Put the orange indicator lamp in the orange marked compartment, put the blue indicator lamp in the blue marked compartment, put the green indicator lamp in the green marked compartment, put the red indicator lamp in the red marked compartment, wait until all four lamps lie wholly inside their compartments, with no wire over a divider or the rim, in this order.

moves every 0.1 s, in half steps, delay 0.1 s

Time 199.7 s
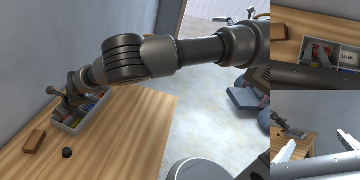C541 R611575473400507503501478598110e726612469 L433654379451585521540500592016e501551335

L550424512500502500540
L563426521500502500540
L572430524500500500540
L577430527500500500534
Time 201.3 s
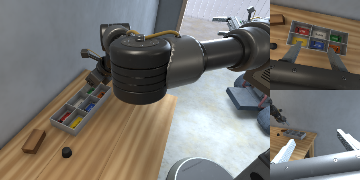C541 R611575473400507503501478598110e726612470 L466618389450584522541500591070e507541315

hold
hold
hold
hold
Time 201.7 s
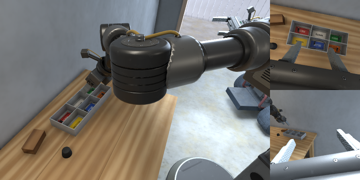C541 R611575473400507503501478598110e726612470 L466618389450584522541500591070e507541315

hold
hold
hold
hold
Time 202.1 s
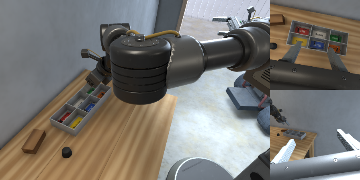C541 R611575473400507503501478598110e726612470 L466618389450584522541500591070e507541315

hold
hold
hold
hold
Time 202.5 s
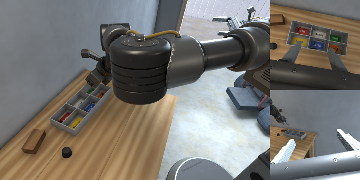C541 R611575473400507503501478598110e726612470 L466618389450584522541500591070e507541315

hold
hold
hold
hold
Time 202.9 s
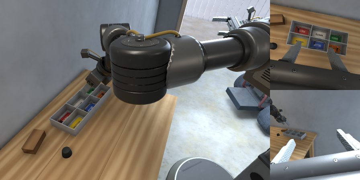C541 R611575473400507503501478598110e726612470 L466618389450584522541500591070e507541315

hold
hold
hold
hold
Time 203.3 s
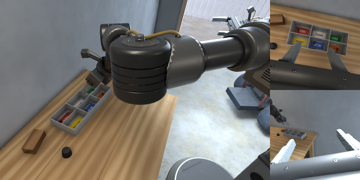C541 R611575473400507503501478598110e726612470 L466618389450584522541500591070e507541315

done
